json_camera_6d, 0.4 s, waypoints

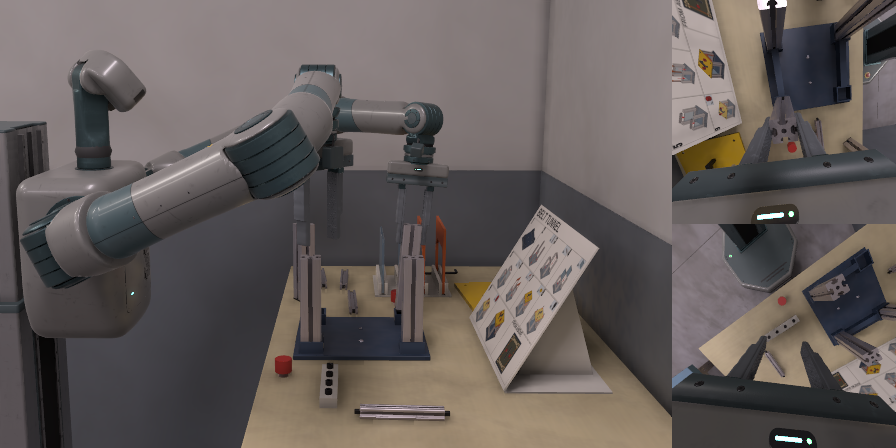R -30 19 1445, 0 98 20, 69 -14 71, 64. L 163 31 1796, -8 99 12, -100 -8 0, 40. Base. Camera 580, 0 -98 -20
{"right": {"position": [-0.030, 0.019, 1.445], "rotation": [-0.727, -0.137, 0.673, 0.687, -0.144, 0.712], "gripper": 0.064}, "left": {"position": [0.163, 0.031, 1.796], "rotation": [-0.012, 0.124, -0.992, -0.996, -0.084, 0.002], "gripper": 0.040}, "base": [0.000, 0.000, 0.000]}

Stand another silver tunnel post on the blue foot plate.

{"right": {"position": [-0.030, 0.019, 1.445], "rotation": [-0.727, -0.137, 0.673, 0.687, -0.144, 0.712], "gripper": 0.064}, "left": {"position": [0.165, 0.034, 1.798], "rotation": [-0.012, 0.123, -0.992, -0.996, -0.085, 0.002], "gripper": 0.030}, "base": [0.000, 0.000, 0.000]}
